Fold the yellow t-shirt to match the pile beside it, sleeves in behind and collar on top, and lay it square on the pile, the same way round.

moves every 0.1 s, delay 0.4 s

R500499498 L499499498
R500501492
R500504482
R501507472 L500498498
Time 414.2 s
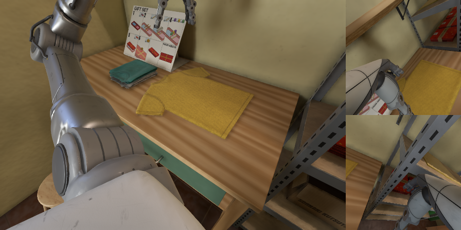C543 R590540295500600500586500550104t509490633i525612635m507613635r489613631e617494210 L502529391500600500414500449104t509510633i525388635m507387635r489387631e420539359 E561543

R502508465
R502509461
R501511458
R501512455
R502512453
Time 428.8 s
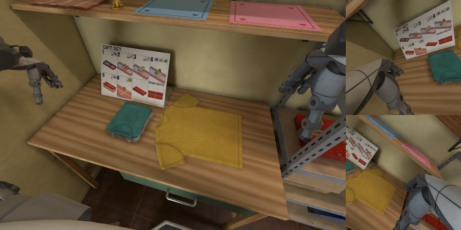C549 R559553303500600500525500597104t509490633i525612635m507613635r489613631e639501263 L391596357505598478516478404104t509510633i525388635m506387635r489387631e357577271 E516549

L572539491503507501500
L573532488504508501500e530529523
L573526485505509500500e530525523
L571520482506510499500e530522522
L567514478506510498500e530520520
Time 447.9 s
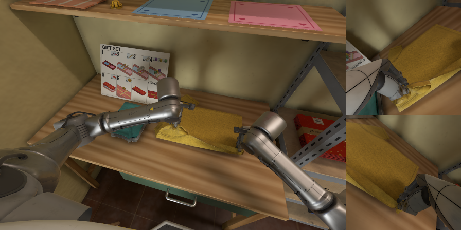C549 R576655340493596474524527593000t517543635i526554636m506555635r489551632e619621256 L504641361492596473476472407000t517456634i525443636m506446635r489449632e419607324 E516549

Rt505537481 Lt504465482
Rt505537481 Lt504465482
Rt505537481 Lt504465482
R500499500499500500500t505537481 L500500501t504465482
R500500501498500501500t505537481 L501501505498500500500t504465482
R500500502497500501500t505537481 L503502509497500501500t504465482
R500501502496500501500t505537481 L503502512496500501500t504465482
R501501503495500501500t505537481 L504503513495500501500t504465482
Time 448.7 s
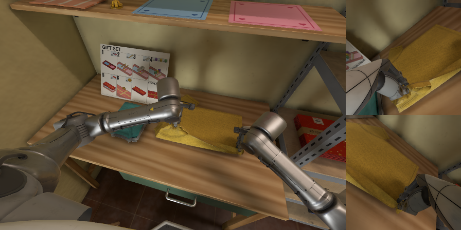C549 R576655340493596474524527593000t517543635i526554636m506555635r489551632e619621256 L504641362493596473475472407000t517456634i525443636m506446635r489449632e419607324 E516549

R501501504495500502500t505537481 L504504514495500501500t504465482
R501500504495500502500t505537481 L504506515495500502500t504465482
R502502503494500501500t505537481 L504508515495500502500t504465482
R501502503494500501500t505536481 L505509515495500501500t504465482
R501502504494500502500t505536481 L504511514494500501500t504465482
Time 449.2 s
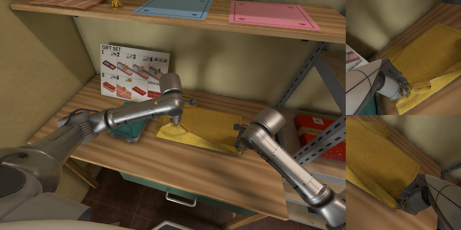C549 R576656341492594468524533591000t517543635i526554636m506555635r489551632e618620259 L505642366492594467476466409000t517456634i525443636m506446635r489449632e422606327 E516549

R501502503494500502500t505536481 L503512514494499502500t504465482
R501502503494500502500t505536481 L503513512495499502500t504465482
R500503503494500502500t505536482 L503514510495500502500t504465482
R500503502494500501500t505536482 L503514509495500501500t504465482
R500502502495500501500t505536482e498493511 L502514507495500501500t504465482
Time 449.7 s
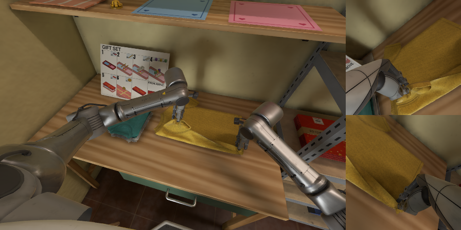C549 R577657343489590458523544587000t517543635i526554636m506555635r489551632e617618264 L507647374489590457477456413000t517456634i525443636m506446635r489449632e429604330 E516549

R500502501495500501500t505536482 L501514505496500501500t504465482
R501503501496500501500t505536482 L501512504497500501500t504465482
R500502501496500501500t505536482 L501510503497500501500t504465482
R500501500t505536482 L500507502497500501500t504465482
Rt505536482 Lt504465482
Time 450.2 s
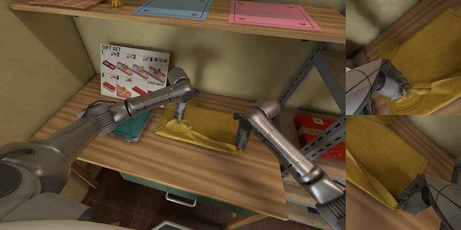C549 R577659344487584448521554582000t517543635i526554636m506555635r489551632e615616269 L508655379486584447479446419000t517456634i525443636m506446635r489449632e437602333 E516549

R500500499500500500500t505536482 Lt504465482
Rt505536482 Lt504465482
Rt505536482 Lt504465482
Rt504535482i493480490 L499500499501500500500t504466483
R500499499503500499500t502524489i496489495m500497497r500506501 L500500499503500499500t502478490i497512495m500501498r500493501
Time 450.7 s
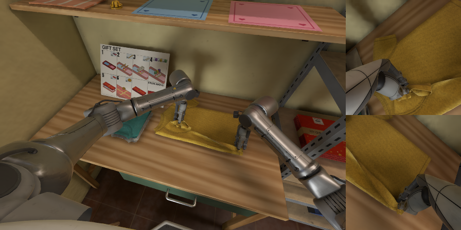C549 R577660344486581443520558579000t517543635i526554636m506556635r489551632e614615271 L509660381485580443480441422000t517456634i525443636m506446635r489449632e442602333 E516549

R500498499506500499500t499501497i499509501m500510499r500514501 L500499499506500498500t498503498i500493499m500488500r500483501
R499498499508500498500t497484500i499518500m500515500r500526502 L500498499509500497500t496521500i500481500m500481501r500471502
R499497499510500497500t497480500i500520499m500514500r500518499 L499498499511500497500t496525501i500477499m500476501r500481499
R500498500512500496500t497480501i499517499m500513501 L499498501512500497500t496522501i500481499m500484501r500492498
R501499501514501496500t499492500i499507499m500507500r500503498 L500499501513500496500t499508500i500492499r500496498
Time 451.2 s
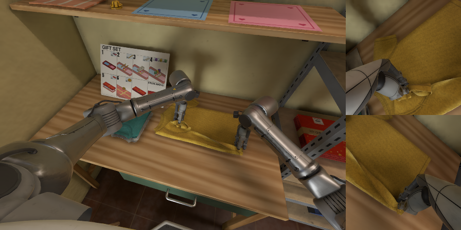C549 R577660345486582444521557579000t517543635i527555636m506556635r489552632e614615271 L509660381485582444479442421000t517456634i525443636m506446635r489448632e441603333 E516549

R501499503514500496500t500499500i499501500 L502498503514500496500i500499500e487506494
R501499505514500496500 L501499505514500496500t500499500
R501499507513500497500 L502499508513500496500t500499500
R502500509512500497500 L502500509511500496500
R503500511511500497500 L503499511510500497500
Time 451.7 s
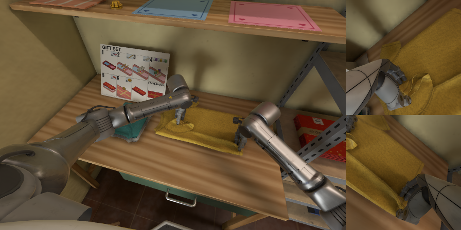C549 R578660346490592461523540589035t514524634i525577635m506575635r489575631e617618264 L509660383490592462477460411043t514480634i525419635m506421635r489424631e434606329 E516549

R504500513510500497500 L503500512510500497500
R505499515509500498500 L504500514509500497500
R505499516507500498500 L504500516507500497500
R505499517506500498500 L505498517506500498500
R505498518506500498500 L506498518506500499500
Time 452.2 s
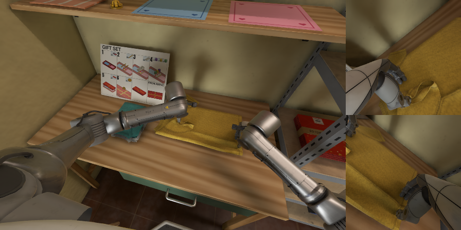C549 R579660352496598483525517595034t514525634i525576635m506576635r489576631e617621259 L511659388495598483475482405042t514478634i525420635m506420635r489420631e430609327 E516549

R505497520506500499500 L506497520506500499500
R506496523505500499500 L506495523505500498500
R508493526e497490520 L507492526e516488511
R509489529e498486525 L508490529
R509487531e496485527 L509487532
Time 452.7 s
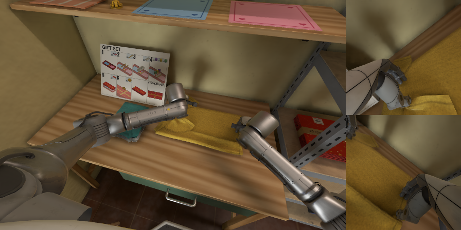C549 R582660361499600495525505597034t514525634i525576635m506576635r489576631e616621260 L513660398498600495475495403042t514478634i525420635m506420635r489420631e432610327 E516549

R509487532e494485528 L509487532
R508488531e493485527 L509487531
R508490527e492486524 L508490528
R506493521e493489519 L506493521
R504495515 L504495514
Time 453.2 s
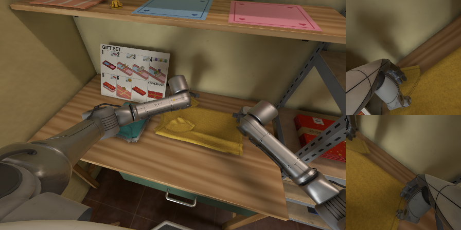C549 R585657374500600499525501597034t514525634i525576635m506576635r489576631e614616270 L517657411500600499474499403042t514478634i525420635m506420635r489420631e441604332 E516549

R501497507 L502497506
L500497502
hold
hold
R500499499
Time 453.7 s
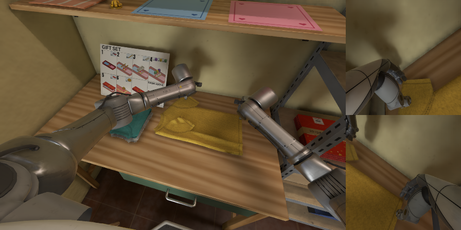C549 R589653389500600499525501597034t514525634i525576635m506576635r489576631e611610280 L521653426500600499474499403042t514478634i525420635m506420635r489420631e452596337 E516549

hold
R500500499 L499500499
R500502499 L499502499
R500504500501500500500 L500504499501500500500
R499506500 L500505499
R500507500 L500506499
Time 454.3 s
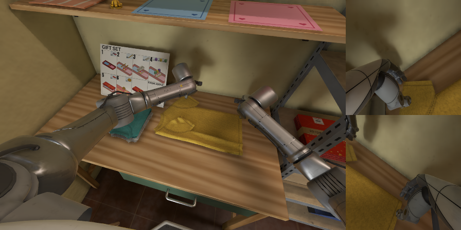C549 R589652390500600500525500597034t514525634i525576635m506576635r489576631e611609281 L521652427500600500474500403042t514478634i525420635m506420635r489420631e452596337 E516549

R500507500501500499500 L500507500
R500507500 L500508500
R500508500 L500508500501500500500
R500508500501501500500 L499508500
R499508500 L500508500
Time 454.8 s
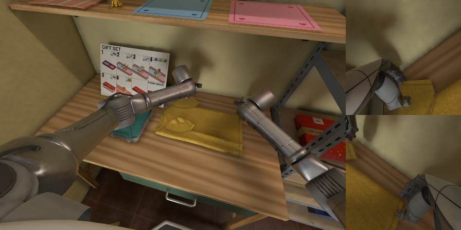C549 R590656391500600500525500597034t514525634i525576635m506576635r489576631e610610280 L521655427500600500474500403042t514478634i525420635m506420635r489420631e453597337 E516549

R499507500501500500500 L500507500501500499500
R500507500 L500507499
R500505500 L499506499
R499504500501500499500 L500505500
R500503500
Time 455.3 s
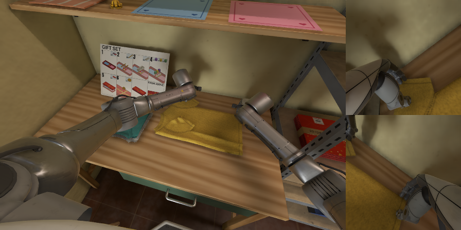C549 R590660391500600502526498597034t514525634i525576635m506576635r489576631e608612280 L521660428500600501475501403042t514478634i525420635m506420635r489420631e456598336 E516549

L499500499
hold
hold
R499501498t500502500i500499500m500499500r500499500 L499501498t500498500i500502500m500502500r500502500
R499501496t501505500i500495500m500496500r500495500 L499501496t501495500i500505500m500505500r500505500
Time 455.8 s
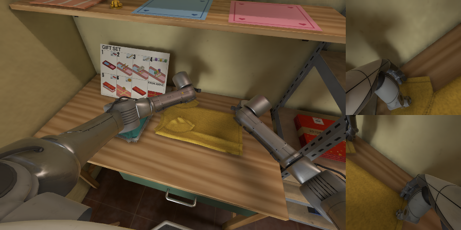C549 R590663392501600503525497597034t514525634i525576635m506576635r489576631e607613280 L521663428501600502475502403042t514479634i525421635m506420635r489420631e458599335 E516549

R499501495 L498501495
R499501496i500495500m500496500r500495500 L498501495t501495500i500505500m500505500r500505500
R499501496t500503500i500495500m500496500r500495500 L498501495t501496500i500505500m500505500r500505500
R499501496t500503500i500495500m500496500r500495500 L498501495t501496500i500505500m500505500r500505500
R498501496i500495500m500496500r500495500 L498501495t501496500i500505500m500505500r500505500
R498501496t500502500i500495500m500496500r500495500 L498501495t501496500i500505500m500505500r500505500
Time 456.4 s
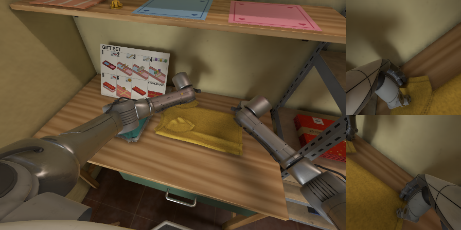C549 R590663391501600503525497597027t515529634i525572635m506573635r489572631e608614279 L521663428501600502474502403035t514475634i525424635m506424635r489424631e457600335 E516549

R498501495t500502501i500495500m500496501r500495500 L498501495t501496500i500505500m500505500r500505500
R499501495t500502501i500495500m500496500r500495500 L498501495i500506500m500505500r500505500
R499501496t500502501i500494500m500495500r500495500 L499501495t501497500i500506500m500505500r500505500
R499501497t500503501i500494500m500495500r500495500 L499501495t500497500i500506500m500505500r500505500
Rt500503500i500494499m500495500r500495500 L498501496t501497501i500506500m500505500r500505500
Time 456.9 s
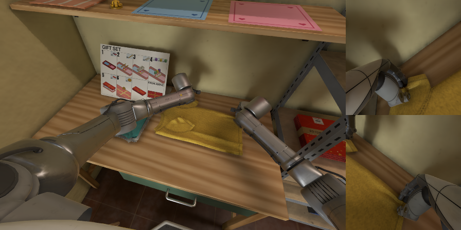C549 R589663390501600503525497597015t516534634i525564636m506567635r489564631e608614278 L520663426501600502475502403020t515468634i525432636m506432635r489432631e455601334 E516549

Rt501504500i500494499m500495500r500495500 L498501496t501496501i500506500m500505500r500505500
Rt501505500i500495499m500495500r500495500 Lt501496501i500506500m500506500r500505500
Ri500495499m500495500r500495500 Lt501494500i500506500m500506500r500505500
Rt501506500m500494500 L499502498t501493500i500507499m500506500r500505500
Rt501504499i499498500m500498499 Lt501492499m500506499r500505500
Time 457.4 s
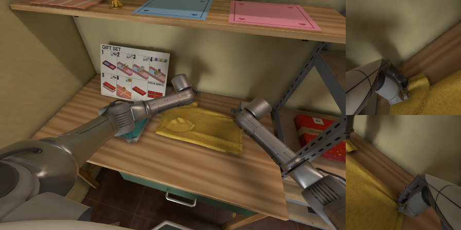C549 R589663389501600503525497597002t517540634i525556635m506560636r489557631e608615277 L520663425501600502474502403008t516463634i525440636m506439636r489440631e453602334 E516549

Rt502517494i497492497m500494497 Lt501495499i499504499m500502499
Rt504531487i495484493m499490494 Lt502481494i496511496m500506497
Rt505539481i494479490m499487493 Lt504469487i494518493m499509495
Rt505538481 Lt505460480i493523489m499512493
Rt505536482 Lt505460480
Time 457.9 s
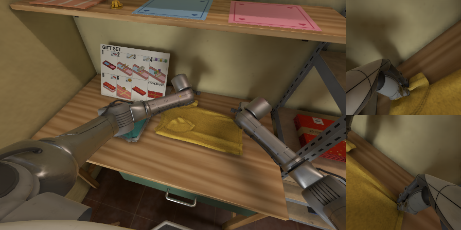C549 R589663389501600503525497597000t517541636i526554636m506556636r489551631e609615278 L520663424501600502474502403000t517460636i527445636m507446636r489447632e453602334 E516549

Rt505536482 Lt505461480
Rt505536482 Lt505461481m496512494
Rt505536482 Lt505461481
Rt505535482 Lt505461480
Rt505535482 Lt505461480
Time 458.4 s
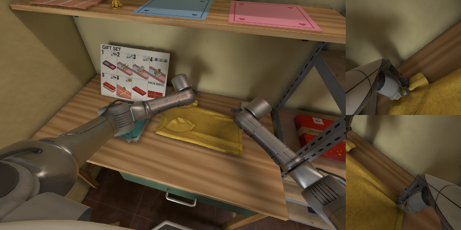C549 R589663389501600503525497597000t517544635i525554636m506554636r489551631e608615277 L520663424501600502474502403000t517459635i526446636m509446636r489448631e453602334 E516549

Rt505535482 L499501499t505461480
R500499498501500500500t505535482 L499496498501500500500t505461480
R500496498502500500500t505535482 L499491498502500499500t505462480
R499495497502500500500t505535482 L498488497503500499500t505462481
R499494497503500499500t504535482 L498486496503500499500t505462481
R499494496503500499500t504535482 L498485494503500499500t505462481
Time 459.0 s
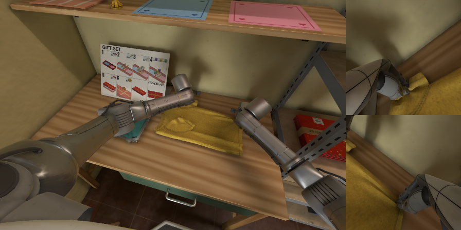C549 R589663389501600503525497597000t518545635i525554636m506554636r489551631e608615277 L520663424501600502474502403000t517458635i526446636m504448635r489449631e453602334 E516549

R499494496503500499500t504535482 L498485493503500499500t505462481e490498501
R498493496504500499500t504535482 L498485490503500499500t505462481
R498493495504500499500t504535482 L496485489504500499500t505462481
R498493493504500499500t504535482 L496484486504500499500t505462481
R498493492504500499500t504535482 L495484485504500499500t505462481
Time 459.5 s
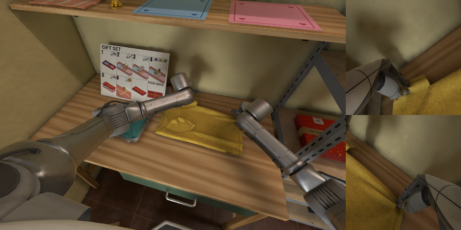C549 R589661387502600507525493596000t518545634i526554636m506554635r489551631e610616275 L520657423502600507475507404000t517458635i526445636m504448635r489449631e447603333 E516549

R498493492505500498500t504535482 L495485482504500499500t505462481
R498494491505500498500t504535482e504503492 L495486480504500499500t505462481
R497495490504500499500t504535482 L493488478504500499500t505462481
R497495489504500499500t504535482 L493489476504500498500t505462481
R496496488505500499500t504535482 L492491475504500498500t505462481
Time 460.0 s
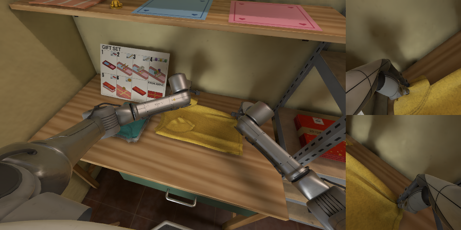C549 R588657385503599514525485596000t518546634i526554636m506554635r489551631e611618270 L518649417503599514475514404000t517458635i526445636m504448635r489449631e439604331 E516549

R496496488505500499500t504534482 L493492474505500499500t505462481e484507490
R497497488504500498500t504534482 L493494473505500499500t505462481
R497498488504500498500t504534482 L492497472504500499500t505462481
R496500488505500499500t504534482 L492501472504500499500t505462481
R496500488505500499500t504534482 L492502473505500499500t505462481
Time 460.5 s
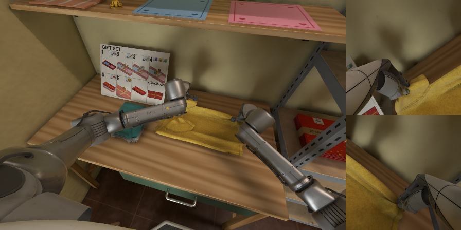C549 R587655381506597523525477594000t518546634i526554636m506554635r489551631e613621264 L515643406506597522476523406000t517458635i526445636m504448635r489449631e429609326 E516549

R496501488505500499500t504534482 L493504475505500499500t505462481
R497501489505500498500t504534482 L493506476504500499500t505462481e488510485
R498503490504500499500t504534482 L494508477504500499500t505462481e489509485
R497503491504500499500t504534482 L494509479504500498500t505462481
R497504492505500499500t504534482 L495511481504501499500t505462481
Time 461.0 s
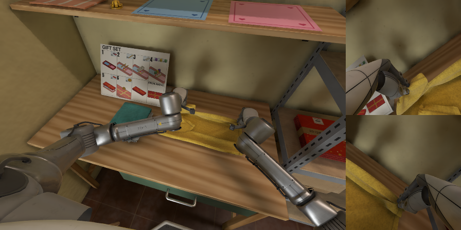C549 R585654375508595531524468592000t518546634i526554636m506554635r489551631e613625257 L512642393508595531476532408000t517457635i526445636m504448635r489449631e421615318 E516549

R497504492505500499500t504534482 L496512483504501499500t505462481
R499504493504500499500t504534482 L496513486504500499500t505462481
R499504494504500499500t504534482 L497513489504500499500t505462481
R499505496504500499500t504534482 L497513491504500499500t505462481
R498505497503499499500t504534482 L498513492504500499500t505462481
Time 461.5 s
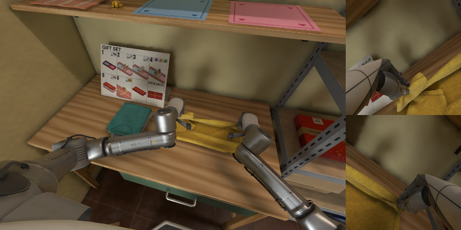C549 R584656371510592538524460589000t518546634i526554636m506554635r489551631e611629250 L509646382510592538477539411000t517457635i526445636m504448635r489449631e416621309 E516549

R499505497503500499500t504534482 L498513494503500499500t505462481e498506491
R499504497503500499500t504534482 L499511495503500499500t505462481e499504494
R500503498503500499500t504534482 L498510497503500499500t505462481
R500503498503500499500t504534482 L499509498502500499500t505462481
Rt504534482 L500505499t505462481
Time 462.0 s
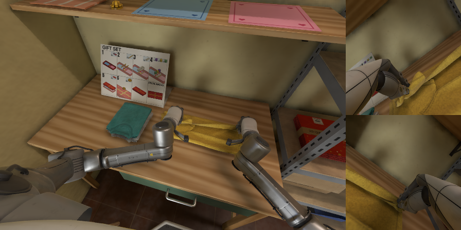C549 R584658369511589544523454586000t518546634i526554636m506554635r489551631e609632245 L508653377511589544477546414000t517457635i526445636m504448635r489449631e414626301 E516549

Rt504534482 Lt505462481
Rt504534482 Lt505462481
Rt504534482 Lt505462481
Rt504534482 Lt505462481
R500499499499500500500t504532484i494481491m499491495r500502500 L499499499t504465483i493521490m502509495r500498500
